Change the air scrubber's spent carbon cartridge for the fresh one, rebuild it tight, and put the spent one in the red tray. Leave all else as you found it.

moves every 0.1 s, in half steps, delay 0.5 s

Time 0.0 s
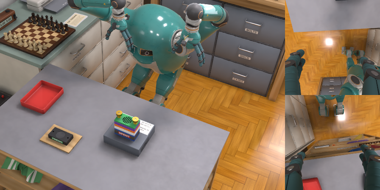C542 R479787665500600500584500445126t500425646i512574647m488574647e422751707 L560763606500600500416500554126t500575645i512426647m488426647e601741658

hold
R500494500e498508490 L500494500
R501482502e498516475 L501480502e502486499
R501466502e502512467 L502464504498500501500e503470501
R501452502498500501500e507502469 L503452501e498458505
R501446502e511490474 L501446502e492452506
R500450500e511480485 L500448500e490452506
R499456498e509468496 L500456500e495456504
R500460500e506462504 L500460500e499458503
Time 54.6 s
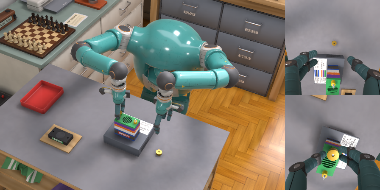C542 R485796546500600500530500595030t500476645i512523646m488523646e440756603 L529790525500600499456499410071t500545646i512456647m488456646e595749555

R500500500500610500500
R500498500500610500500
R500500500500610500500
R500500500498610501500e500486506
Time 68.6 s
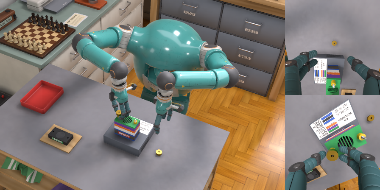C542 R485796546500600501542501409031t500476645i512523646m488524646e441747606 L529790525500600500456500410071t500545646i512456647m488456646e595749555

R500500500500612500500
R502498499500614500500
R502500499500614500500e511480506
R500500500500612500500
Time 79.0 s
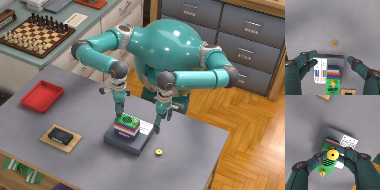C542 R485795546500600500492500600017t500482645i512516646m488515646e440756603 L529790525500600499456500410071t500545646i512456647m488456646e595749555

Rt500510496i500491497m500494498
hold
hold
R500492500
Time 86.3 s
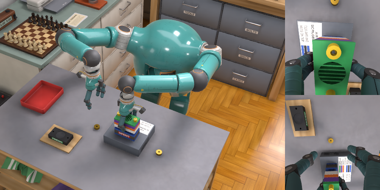C542 R457794563500600500544500590071t500455645i512543647m488543646e419755624 L492806541500600500456500410048t500532645i512467646m488467646e564754558

L501468502
L500486500
L500496500
hold
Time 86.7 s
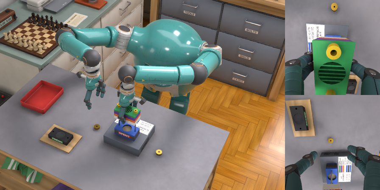C542 R457794563500600500544500590071t500455645i512543647m488543646e419754625 L492795541500600500456500410048t500532645i512467646m488467646e563750561

hold
R510500494 L509498496
R523500486 L524498490
R544502475 L546500481e548496485
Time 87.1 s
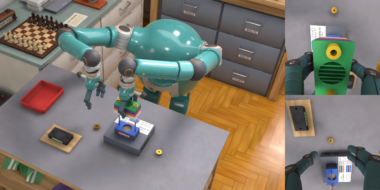C542 R457794563500600500544500590071t500455645i512543647m488543646e419754625 L493788541500600500456500410048t500532645i512467646m488467646e562747563

R564502465 L566500471e563496480
R578502457 L579500465e571498479
R582502453 L585500465e577502481
R584502452 L587498464e576500486
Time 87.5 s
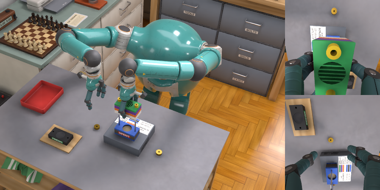C542 R459794561500600500544500590071t500455645i512543647m488543646e420754623 L495788540500600500456500410048t500532645i512467646m488467646e564747562

R583504455 L585500465
R578502457 L580498467
R568504461 L572500470502500499500
R551502471 L552498479
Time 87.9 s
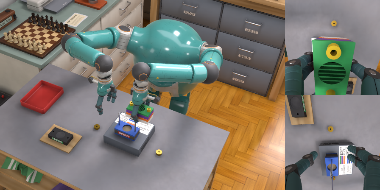C542 R472795554500600500544500590071t500455645i512543647m488543646e427754614 L508788534500600499456499410048t500532645i512467646m488467646e575747558

R532500483 L531498487
R512500493 L513500495
R504500498 L504500498
hold
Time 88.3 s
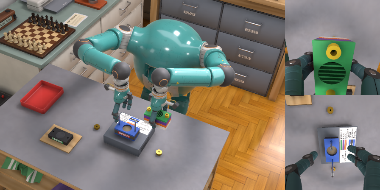C542 R489795544500600501544499590071t500455645i512543647m488543646e442754602 L526788527500600500456500410048t500532645i512467646m488467646e591748556

hold
hold
hold
L498498501
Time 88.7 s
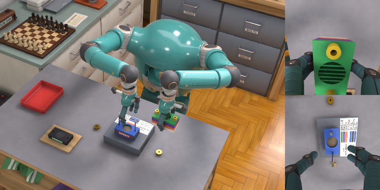C542 R495796541500600500544500590071t500455645i512543647m488543646e450754598 L532788524500600500456500410048t500532645i512467646m488467646e597749555

hold
L500498500
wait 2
R498512501e495496504 L500498500
R494528502e488508503
R493554503e481522501
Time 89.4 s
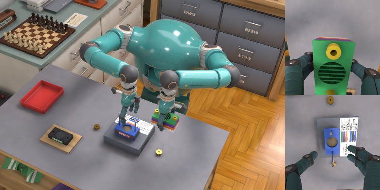C542 R495796541500600500544500590071t500455645i512543647m488543646e449754598 L532788524500600500456500410048t500532645i512467646m488467646e597749555

R492578501500502500500
R494580500
R498570501t500503500i500497500m500497500
R500552500t500505500m500496500
R500532500t500503500i500497500m500497500
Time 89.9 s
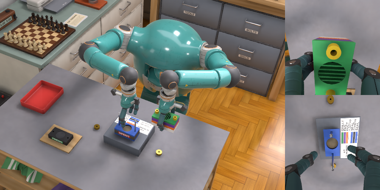C542 R494800541500600500544500590071t500455645i512543647m488543646e448754598 L532788524500600500456500410048t500532645i512467646m488467646e597749555

R500514500t500506500i500495500m500495500
R500504500t500499500i500499500m500499500
Rt500499500
hold
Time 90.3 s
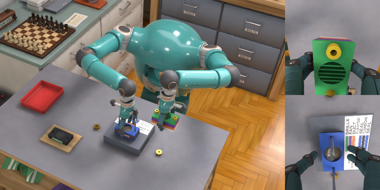C542 R493816542500600500545500589069t500457645i512542647m488542646e444762598 L532787524500600500456500410048t500532645i512467646m488467646e597749555

Rt500501500i500499500m500500501
R502500499t500507499i500495499m500495500
R504502498t500503500i500497500m500497500
Rt500506500i500490500m500490500
R500500500t500505500i500495500m500495500
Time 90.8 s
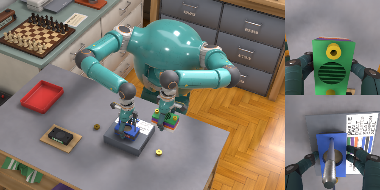C542 R493819541500600500545500589063t500459646i512539647m488539646e444765598 L532787524500600500456500410048t500532645i512467646m488467646e597749555

Ri500495500m500495500
hold
Rt500512497i500490498m500490498
Rt500520494i500484496m500484496
Rt500522494i500482496m500482496
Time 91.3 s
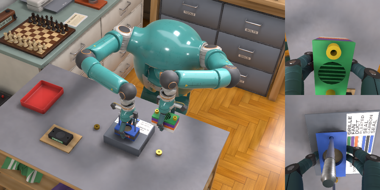C542 R494819541500600500545500589054t500464645i512535646m488535647e444765597 L532788524500600500456500410048t500532645i512467646m488467646e597749555

Rt500522494i500482496m500481496
hold
hold
R500484500i500482496
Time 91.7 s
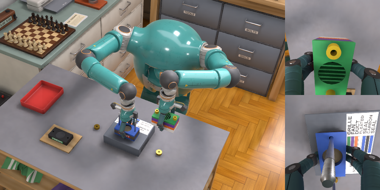C542 R494819541500600500545500589049t500467645i512533646m488533647e444765597 L532787524500600500456500410048t500532645i512467646m488467646e597749555

R500464500
R500442500
R500426500e514460503
R500420500e516454507
R501420502 Lt500477494m500521495
R501422502
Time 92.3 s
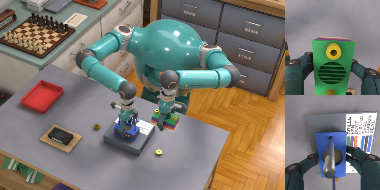C542 R494816541500600500545500589048t500467645i512532646m488532647e445763598 L532788524500600500456500410048t500532645i512467646m488467646e597749555

R497422503
R477442512
R452462524
R421484539e434484545
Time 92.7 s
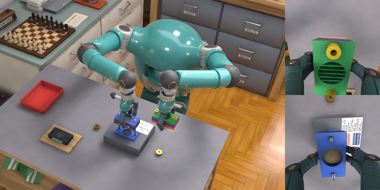C542 R494801541500600500545500589048t500467645i512532646m488532647e447757598 L532788524500600500456500410048t500532645i512467646m488467646e597749555

R399496550e416480565
R392504553e415490572
R392514553
R396532552
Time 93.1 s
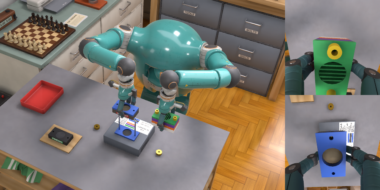C542 R491787543500600500545500589048t500467645i512532646m488532647e449750600 L532787524500600500456500410048t500533645i512467646m488467646e597749555

R401552549
R406566545e438532569
R410572544e445528572
R412574543
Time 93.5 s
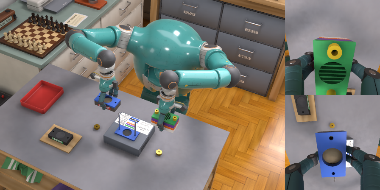C542 R469787553500600500545500589048t500467645i512532646m488532647e432747613 L532788524500600500456500410048t500533645i512467646m488467646e597749555

R415576541
R433584532
R455586521
R477572512
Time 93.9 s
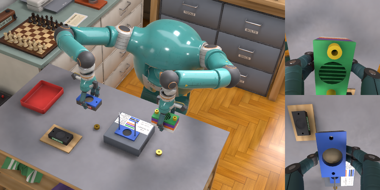C542 R446800565500600500545500589048t500467645i512532646m488532647e414755632 L532787524500600500456500410048t500533645i512467646m488467646e597749555

R495546504
R500522500
hold
hold
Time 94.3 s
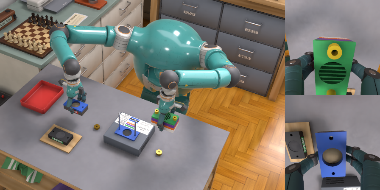C542 R432818572500600500545500589048t500467645i512532646m488532647e407762643 L532787524500600500456500410048t500533645i512467646m488467646e597749555

hold
R502512499
R504524498
R502534499
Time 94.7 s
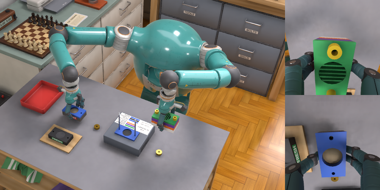C542 R431825573500600500545500589048t500467645i512532646m488532647e406764644 L532787524500600500456500410048t500533645i512467646m488467646e597749555

R500536500
R500528500
R500518500
R500508500
R500504500
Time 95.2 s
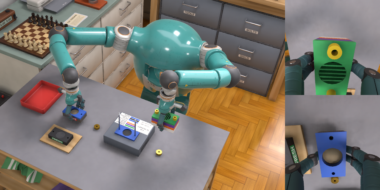C542 R431827573500600500545500589048t500467645i512532646m488532647e406765643 L532787524500600500456500410048t500533645i512467646m488467646e597749555

hold
hold
R500500500
hold
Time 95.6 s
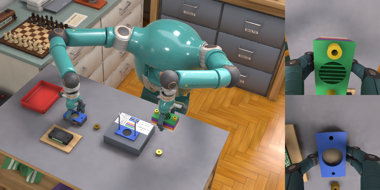C542 R431833573500600500545500589048t500467645i512532646m488532647e406767643 L532787524500600500456500410048t500533645i512467646m488467646e597749555

hold
hold
R500500500500500500500
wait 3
Rt500515496i500487497m500487497
R500502500t500504499i500496499m500496499
R500504500t500499500i500501500m500501500 Lt500476493i500518496
Rt500498500i500503500m500502500
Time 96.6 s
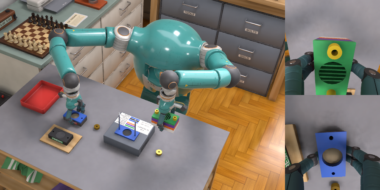C542 R431833573501600500545499589048t500467645i512532646m488532647e406767643 L532787524500600500456500410048t500533645i512467646m488467646e597749555

R501504502t500498500i500504500m500504500
R501504502t500497500i500505500m500506500
Rt500492500i500510500m500511500
Rt500494500i500511500m500511500
Ri500510501m500510501
Ri500507501m500507501
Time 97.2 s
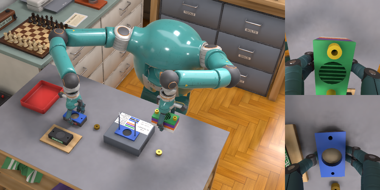C542 R431833572501600500545499589053t500464645i512533646m488533646e406767643 L532787524500600500456500410048t500533645i512467646m488467646e597749555

hold
hold
R501500502
R501488502i500502500m500502500
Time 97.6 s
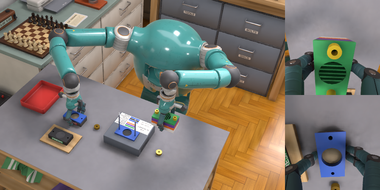C542 R431833572501600500545499589067t500457645i512541646m488542646e406768643 L532788524500600500456500410048t500533645i512467646m488467646e597749555

R500466500
R500434500i500497500m500497500
R498414496i500496500m500496500
R491422478
R481448454t500495501i500503500m500503500
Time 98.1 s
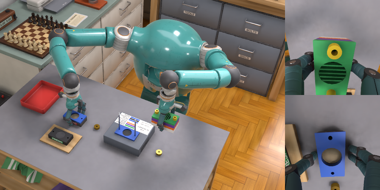C542 R431833573501600501545499589072t500457645i512546647m488546647e406767643 L532788524500600500456500410048t500533645i512467646m488467646e597749555

R469478424e526498437
R460498402e536506420
R456506399e545508414
R460506408
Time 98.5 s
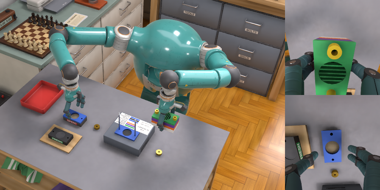C542 R431819572500600500545500589070t500457645i512544647m488544647e407764643 L532787524500600500456500410048t500533645i512467646m488467646e597749555

R472504432499498503500
R483504459
R491502482
R496502495
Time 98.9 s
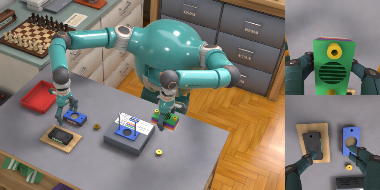C542 R424814555501600501545499589077t500452646i512547647m488547647e412764631 L532787524500600500456500410048t500533645i512467646m488467646e597749555

hold
hold
R500516500
R500534500
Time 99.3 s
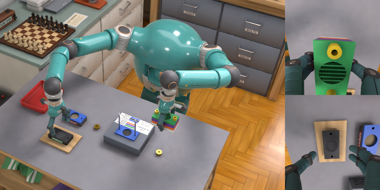C542 R418815542500600501544499590078t500452646i512547647m488547647e421766616 L532788524500600500456500410048t500533645i512467646m488467646e597749555

R500556500
R502568499t500504500i500496500m500496500
R500560500t500505500
R500538500i500495500m500495500
R500516500t500503500i500495500m500495500
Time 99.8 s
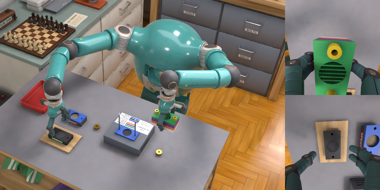C542 R418818542500600500544500590078t500452646i512547647m488547647e421767616 L532787524500600500456500410048t500533645i512467646m488467646e597749555

Rt500502500i500497500m500497500
Rt500510498i500492499m500492499
Rt500514498i500490499m500489499
Rt500520496i500484498m500483498
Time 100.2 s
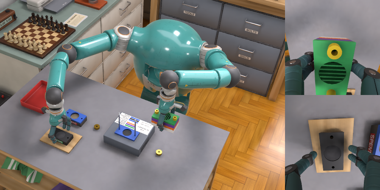C542 R418829542500600501544500590073t500455646i512545647m488545647e420772616 L532788524500600500456500410048t500533645i512467646m488467646e597749555

Rt500520495i500483497m500482497
R500500500t500521495i500481497m500482497
Ri500482496
Rt500522494
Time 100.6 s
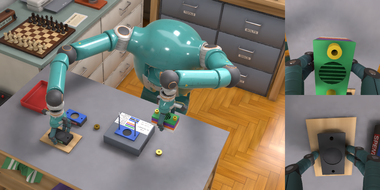C542 R418831542500600500544500590058t500463645i512538646m488538646e419773616 L532787524500600500456500410048t500533645i512467646m488467646e597749555

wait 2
R502486499
R504468500
R517438499e506468500
R533418502e510456498
R556410501e516456496
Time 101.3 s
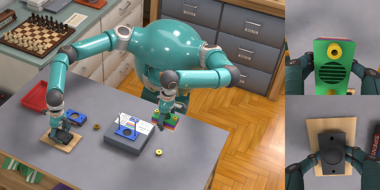C542 R418831542500600500544500590048t500468645i512533646m488533646e419773616 L532787524500600500456500410048t500533645i512467646m488467646e597749555

R578414500e519458494
R587422501
R591418499
R591424501
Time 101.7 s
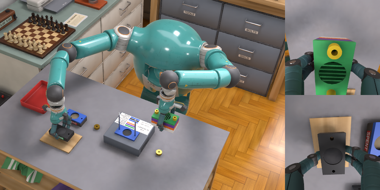C542 R422819542500600500544500590048t500468645i512533646m488533646e421767616 L532787524500600500456500410048t500533645i512467646m488467646e597749555

R595426500
R601440499e545464477
R608458499e547470476
R612476499e548480474
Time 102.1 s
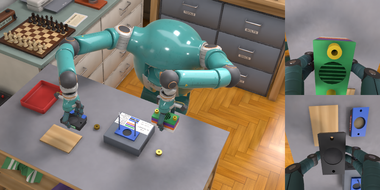C542 R437804542500600500544500590048t500468645i512533646m488533646e424760615 L532787524500600500456500410048t500533645i512467646m488467646e597748555

R617490500e549488471
R615500500e552492470
R610500500
R584506500
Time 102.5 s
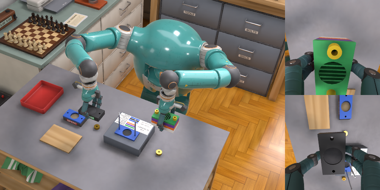C542 R458790541500600500544500590048t500468645i512533646m488533646e432753610 L532788524500600500456500410048t500533645i512467646m488467646e597749555

R558508500
R528516499
R509520501
R500514500499500498500
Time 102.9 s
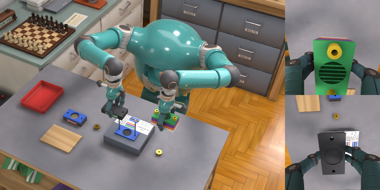C542 R485788541499600501544500590048t500468645i512533646m488533646e446749602 L532788524500600500456500410048t500533645i512467646m488467646e597749555

hold
hold
hold
R500500500
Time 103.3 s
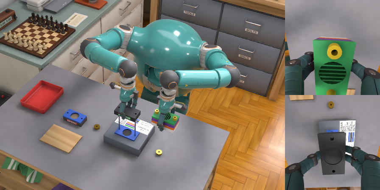C542 R494791541500600500544500590048t500468645i512533646m488533646e450751599 L532787524500600500456500410048t500533645i512467646m488467646e597749555

R500504500
R500508500
R498508501
R498506501
R500506500
R500506500
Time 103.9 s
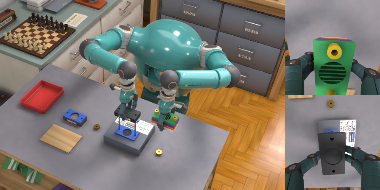C542 R493791541500600500544500590048t500468645i512533646m488533646e449751599 L532787524500600500456500410048t500533645i512467646m488467646e597749555

hold
hold
hold
R503500501
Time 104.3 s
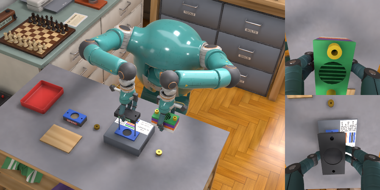C542 R493793541500600500544500590048t500468645i512533646m488533646e449752599 L532787524500600500456500410048t500533645i512467646m488467646e597749555

R507500501
hold
hold
R497498499500500500500
R492498497
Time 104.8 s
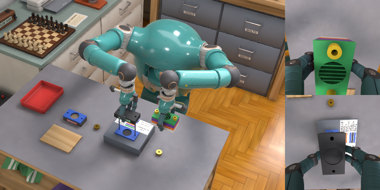C542 R493794541500600500544500590048t500468645i512533646m488533646e448752599 L532787524500600500456500410048t500533645i512467646m488467646e597749555

hold
R496500500
hold
hold
R500504500
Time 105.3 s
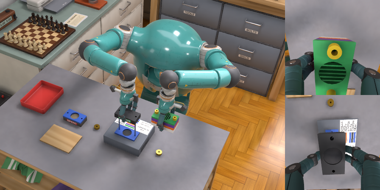C542 R493794541500600500544500590048t500468645i512533646m488533646e449752599 L532787524500600500456500410048t500533645i512467646m488467646e597749555

R503506501
hold
hold
R503500501
hold
